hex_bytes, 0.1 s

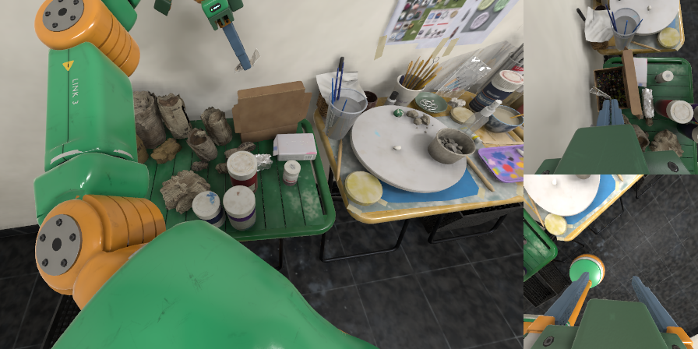R 376 215 22, 0 100 0, 81 0 -58, 80. L -36 277 451, 35 93 8, 19 1 -98, 2. Camera 1164, 0 85 52, 100 0 0

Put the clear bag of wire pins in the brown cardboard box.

800800800800800800000800800800800800800F38
